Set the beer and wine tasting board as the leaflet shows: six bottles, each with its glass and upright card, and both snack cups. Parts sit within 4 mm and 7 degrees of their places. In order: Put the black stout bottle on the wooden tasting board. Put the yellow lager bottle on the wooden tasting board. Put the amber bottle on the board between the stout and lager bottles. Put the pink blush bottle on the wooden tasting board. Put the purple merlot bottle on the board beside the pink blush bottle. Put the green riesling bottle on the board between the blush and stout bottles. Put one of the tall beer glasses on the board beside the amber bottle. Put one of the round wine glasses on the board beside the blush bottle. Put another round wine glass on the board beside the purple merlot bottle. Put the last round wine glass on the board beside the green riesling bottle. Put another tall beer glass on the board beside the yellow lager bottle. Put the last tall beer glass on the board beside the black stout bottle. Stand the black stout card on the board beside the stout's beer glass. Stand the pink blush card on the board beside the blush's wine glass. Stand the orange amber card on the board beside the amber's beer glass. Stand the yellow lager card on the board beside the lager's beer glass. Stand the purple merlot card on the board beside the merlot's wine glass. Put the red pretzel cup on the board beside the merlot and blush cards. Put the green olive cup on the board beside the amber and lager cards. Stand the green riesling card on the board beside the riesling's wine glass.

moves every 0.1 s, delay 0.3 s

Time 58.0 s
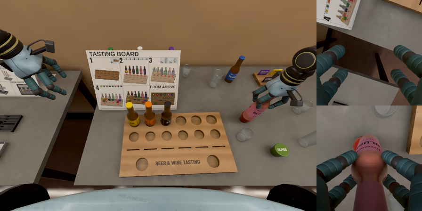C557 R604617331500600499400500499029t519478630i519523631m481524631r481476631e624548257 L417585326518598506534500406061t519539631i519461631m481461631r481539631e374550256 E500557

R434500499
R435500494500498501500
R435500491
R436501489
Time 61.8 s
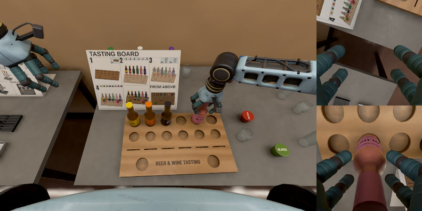C557 R547622328499600500400499497051t519466631i519533632m481534632r481466631e608548286 L417575326518598506534500406061t519539631i519461631m481461631r481539631e375549259 E500557

R511464499497521500500
R515466498497522500500
R520468498497522500500
R524471497498523501500
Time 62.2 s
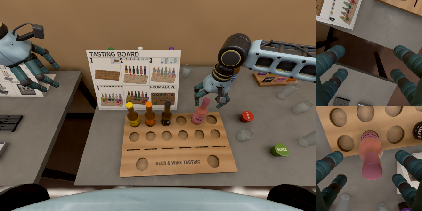C557 R548609328499600498401499515066t518459631i519541631m481541631r481459631e609543284 L417575326518598506534500406061t519539631i519461631m481461631r481539631e375549259 E500557

R527474497498523501500
R530477497498522501500
R532480497498522501500
R533483497498522501500
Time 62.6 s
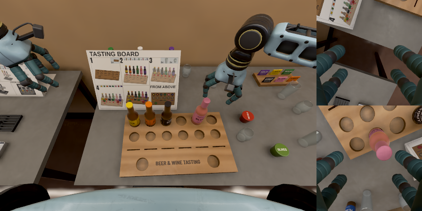C557 R555598328497600496409499540065t518459631i519541631m481541631r481459631e613540279 L417575326518598506534500406061t519539631i519461631m481461631r481539631e375549259 E500557

R534484497498523501500
R535485497498523501500
R535486497498522501500
R534486497498521501500
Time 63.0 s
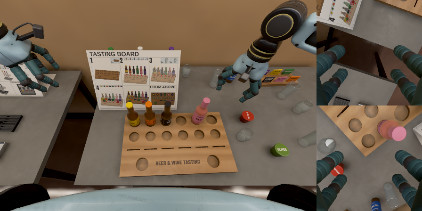C557 R564592327495600495420499560065t518459631i519541631m481541631r481459631e618540272 L417575326518598506534500406061t519539631i519461631m481461631r481539631e375549259 E500557

R530488497498519501500
R524490497499516501500
R515494498
R507496498500505500500
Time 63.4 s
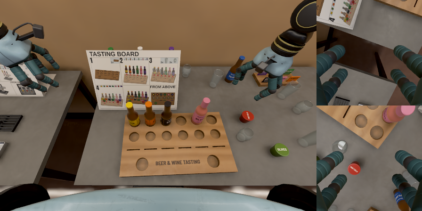C557 R577587327491599495441499581065t518459631i519541631m481541631r481459631e621541265 L417575326518598506534500406061t519539631i519461631m481461631r481539631e375549259 E500557

hold
R501499499
hold
hold
